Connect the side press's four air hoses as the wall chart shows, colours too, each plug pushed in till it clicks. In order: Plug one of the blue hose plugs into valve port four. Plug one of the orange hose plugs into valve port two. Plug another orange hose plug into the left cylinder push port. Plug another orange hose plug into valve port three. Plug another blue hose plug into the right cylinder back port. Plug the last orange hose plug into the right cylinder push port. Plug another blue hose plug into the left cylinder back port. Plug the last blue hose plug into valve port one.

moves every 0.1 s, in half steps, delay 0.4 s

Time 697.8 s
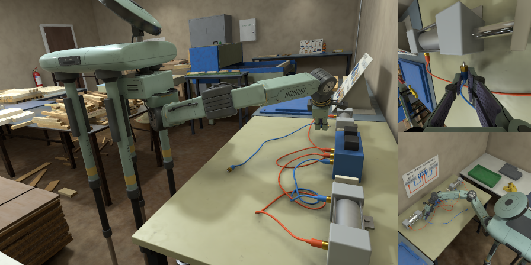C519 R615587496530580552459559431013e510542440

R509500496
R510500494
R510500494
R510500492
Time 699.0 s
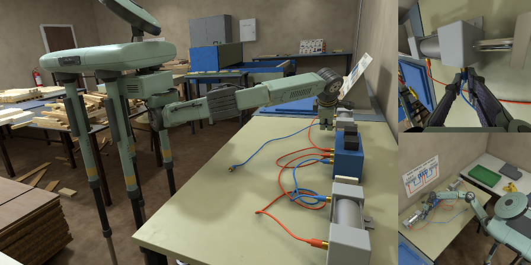C519 R619587494529580552459559431013e513544442

R515502491
R506500493
R501500496
R497500497
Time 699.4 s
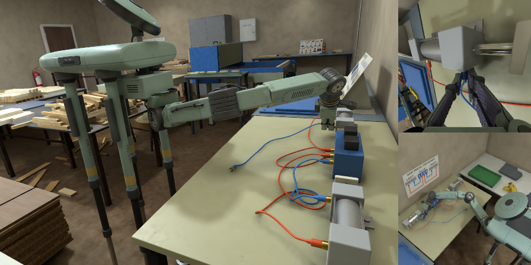C519 R620587494528580553459559431013e515545443

R496500499
hold
hold
hold
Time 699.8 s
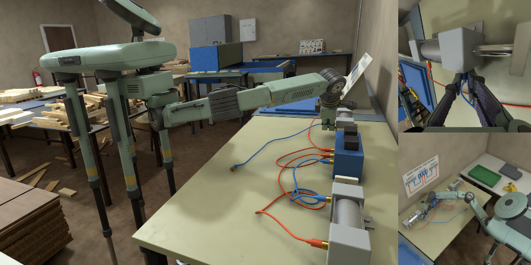C519 R620587494529580552459560431013e515545443

hold
hold
hold
hold
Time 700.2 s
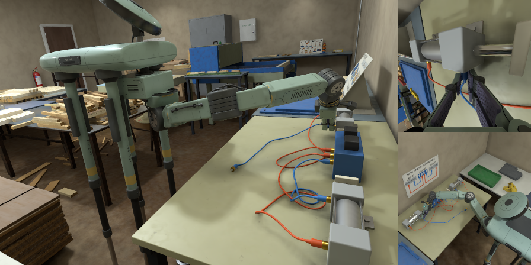C519 R620587494530580552459560431013e514544442

hold
hold
hold
hold
hold
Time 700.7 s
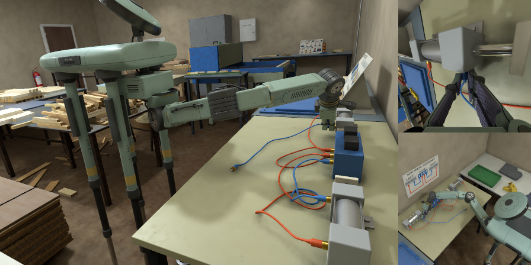C519 R620587494530580552460560431013e514544442

hold
hold
hold
hold
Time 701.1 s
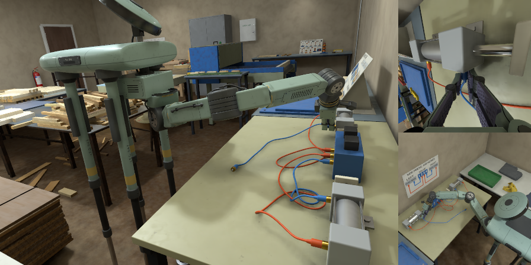C519 R620587494530580552460560431013e514544442

hold
hold
hold
hold
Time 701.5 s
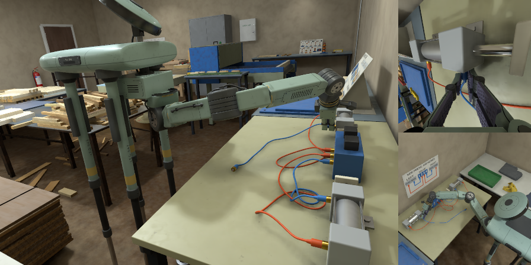C519 R620587494530580552460560431013e514544442

hold
hold
R500500500500500500500
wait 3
R500500500500500500515
hold
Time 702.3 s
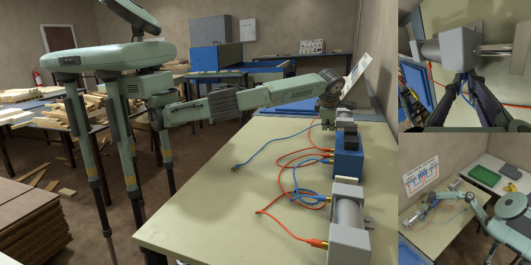C519 R620587494530580552460560431013e514544443

hold
hold
R495494497
R479476486498498499500
R457460474494494498500
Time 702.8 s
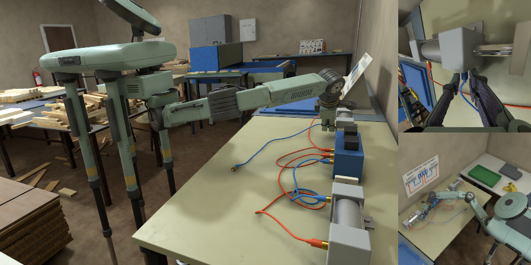C519 R620587494530580552460560431024e514544443

R434454460487486495500
R415462453481476493500
R406476449477468492500
R402490448473464491500
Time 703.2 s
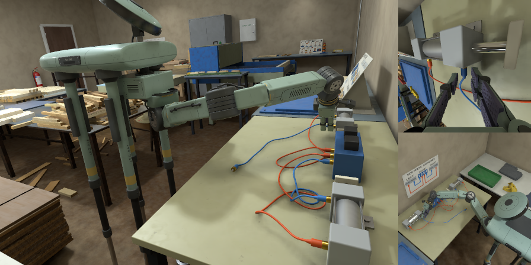C519 R617584492530580551460559430028e512543442

R400498449471460492500e429500465
R399500451470456494500e434512466
R405502451472454495500
R405502451472454497500
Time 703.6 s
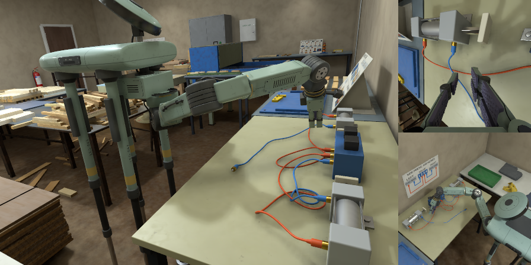C519 R600577482526586545478550417028e498536435

R405502453474452497500
R403502452473450499500
R405502451473450501500
R407502451474452504500
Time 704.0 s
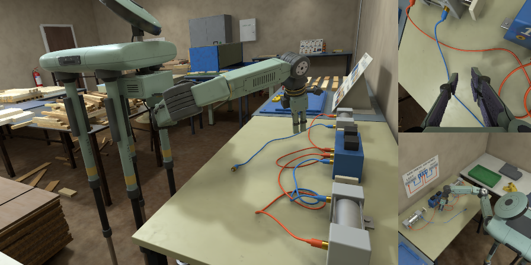C519 R579577471520592533508532406028e483537427

R405500451476452504500
R403502452478452505500
R401506450480452507500e423502501
R401512450481456510500e420498506
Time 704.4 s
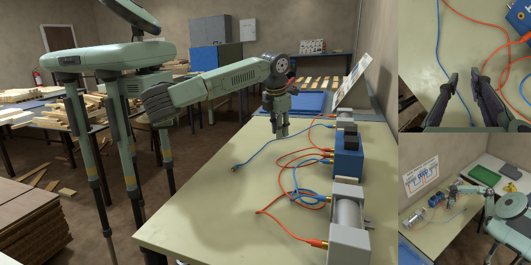C519 R559577461512597519542513410028e468536424

R405528453483460510500e422510505
R412542457487464509500e425524503
R436544467492474508500e446530500
R460534479495484505500
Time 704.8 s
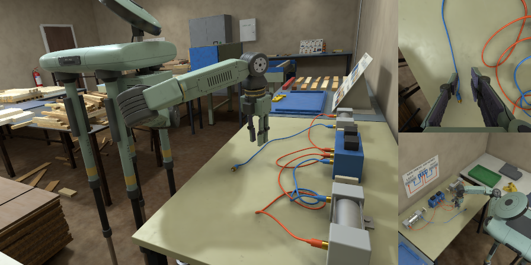C519 R538578451504600506569501428028e452536423

R480520491
hold
hold
R502502501
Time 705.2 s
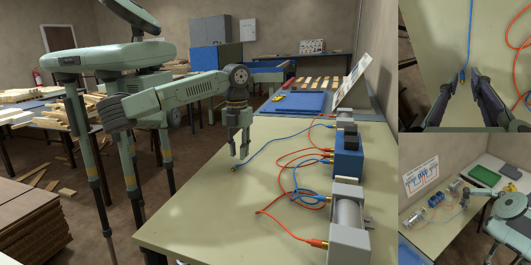C519 R522586443499600498584500445028e437541424

R500518500
R502534501499502502500
R500536500
R499528502
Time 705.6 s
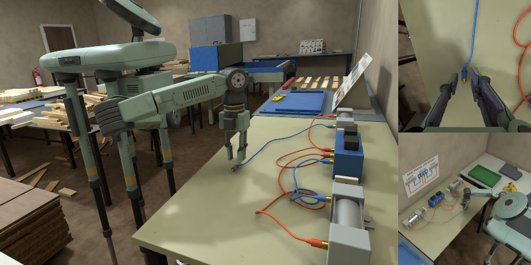C519 R520588442499600497585500447028e434542424

R499516502
hold
hold
R500500500500500500472
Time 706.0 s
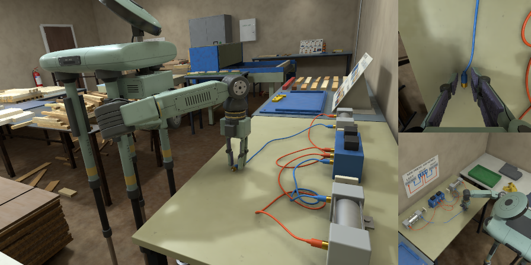C519 R520594442497600497584501446028e435544423

hold
hold
hold
hold
hold
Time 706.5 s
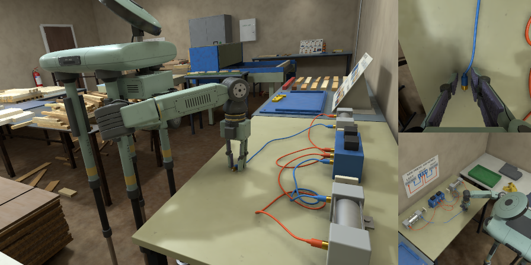C519 R520595442498600497584500446028e435545423

hold
hold
hold
hold
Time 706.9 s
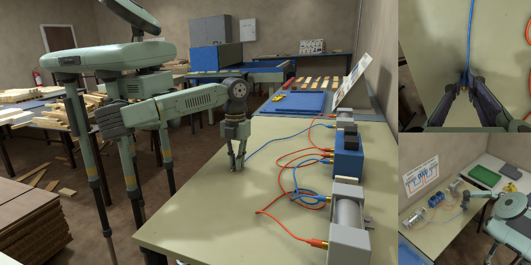C519 R520595442498600497584500446013e435545423

R512474503500492500500
R525448507500482500500
R546432512500466500500
R564434517502452501500
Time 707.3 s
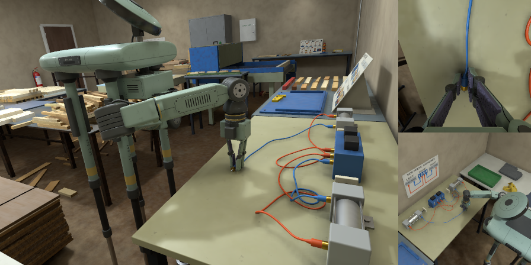C519 R520595442498600497584500446013e435545423

R579450521502442501500
R585470522502438501500e596490498
R585488522500438500500e585476508
R587496525501436498500e580480510
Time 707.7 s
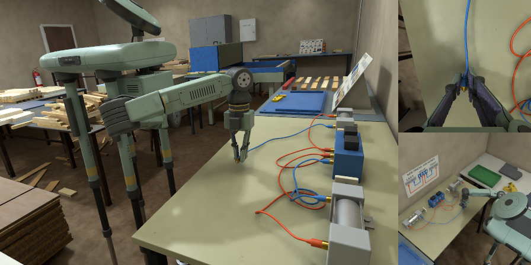C519 R526586443498600497591500458013e441542423

R587498525501434498500
R583500522501436498500
R585500522502434499500
R585500522501436498500
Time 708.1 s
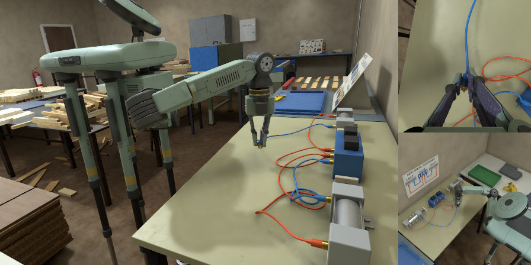C519 R543578448498600498600502501013e460538423

R590504519501436498500
R591510515501438498500
R598524505501440498500
R595534494499448496500
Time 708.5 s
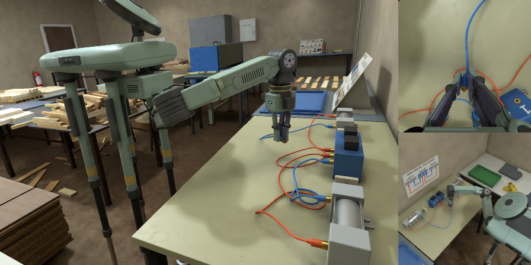C519 R561578453499600499588501548013e479539425

R574538486499466496500
R550534484499484498500
R524520488
hold
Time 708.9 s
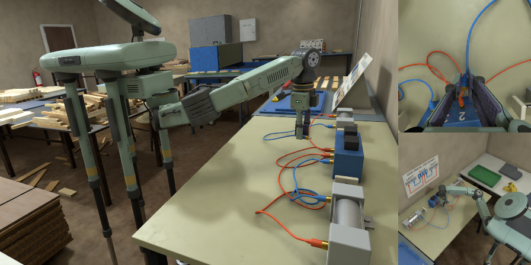C519 R581580456499600500558500582013e498543432

R501500498
hold
hold
R503500497
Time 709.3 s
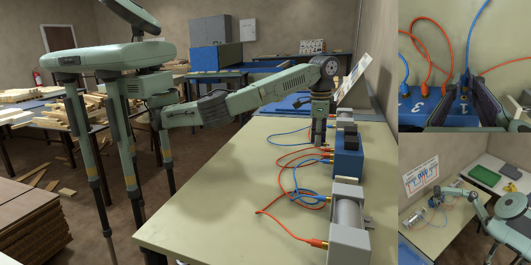C519 R593586454500600500543500590013e507547436

R508498494500498500500
R510498494
R510500494
R510500494
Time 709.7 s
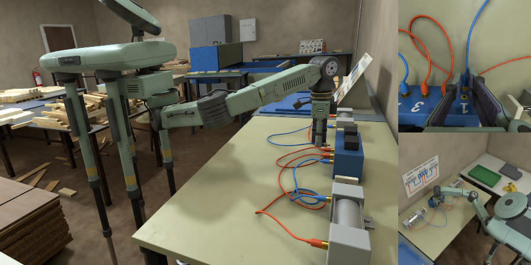C519 R593586454501600499544500590013e506546436

R512500495
R512500495
R510500492499500498500
R513502491
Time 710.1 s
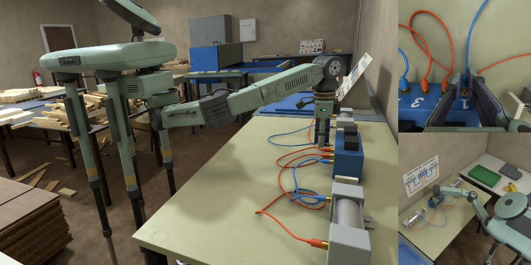C519 R595586452501600500543500590013e508546437

R515500489
R517500490
R520502489
hold
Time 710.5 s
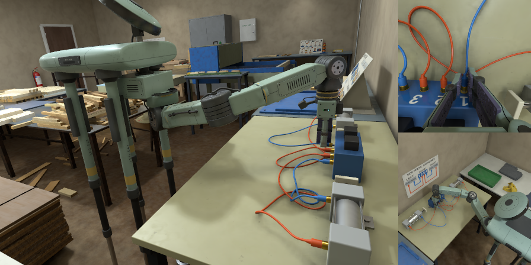C519 R596586452501600500542500591013e509546438

R508500492
R503500495
R499500498
R496500499
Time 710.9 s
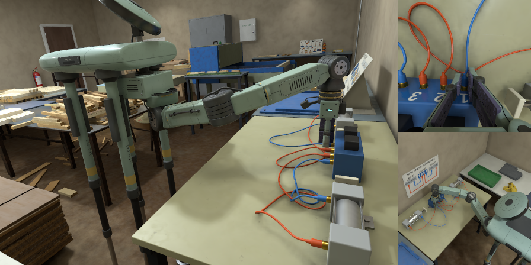C519 R598586451500600500542500591013e511546440

hold
hold
R500500500500500500500
hold
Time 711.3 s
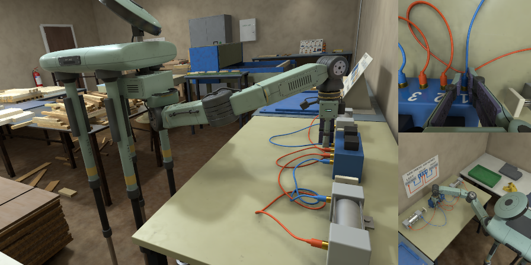C519 R598586451502600500542500591013e510546439

hold
hold
R498500499500500500519
hold
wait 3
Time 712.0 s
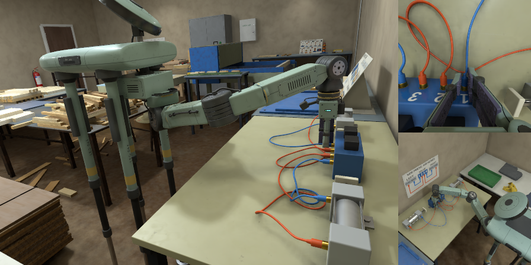C519 R598586451502600500542500591013e510547438

hold
R498494501
R486470507498502499500
R472444513496502493500
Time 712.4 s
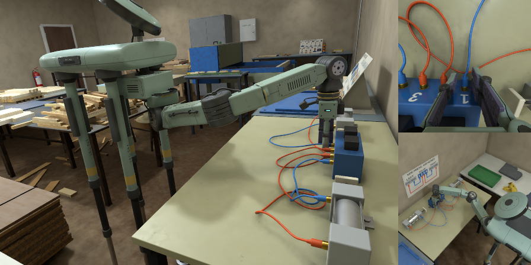C519 R598586451502600500542500591032e510547438

R453428521490500475500
R439430530482500456500
R427440535479500445500
R424450538478500443500
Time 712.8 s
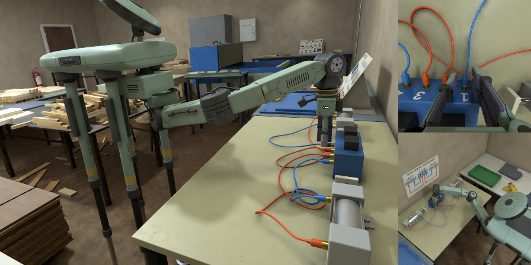C519 R596582452503600499543500590032e509545438

R419454541478500443500e375500463
R421456541479500447500e393506476
R436466533485500461500
R457478522491500477500
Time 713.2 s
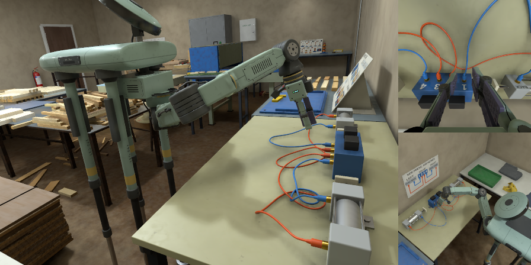C519 R582569459535593486542498591032e488539429

R479488511
R495496505501498498500
R500502500
R501502498500500500500
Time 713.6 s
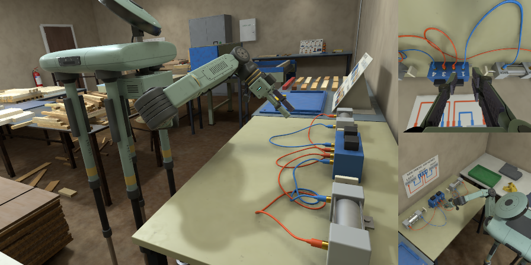C519 R567560466564573474542496591032e465539423

hold
hold
hold
hold
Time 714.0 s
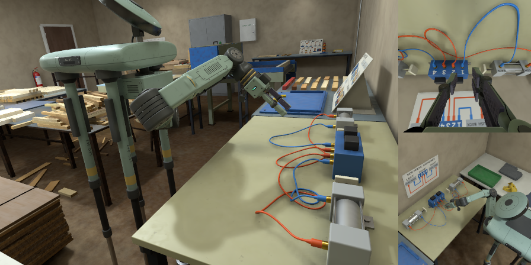C519 R565559467566571474541496591032e462539423

hold
hold
hold
hold
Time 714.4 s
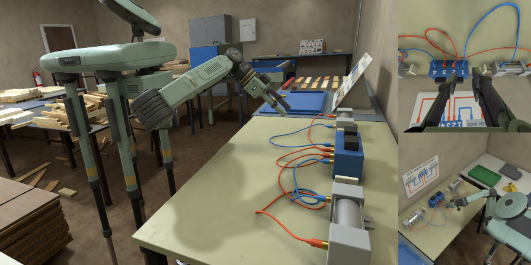C519 R565559467566571473541496591032e462539423

hold
hold
hold
hold
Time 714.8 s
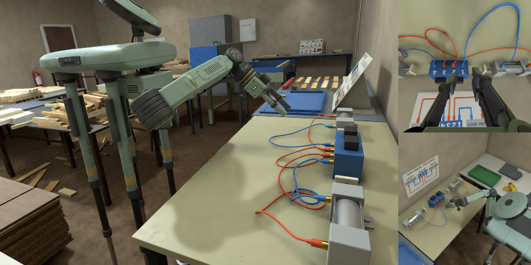C519 R565559467566571473541496591032e462539423

done
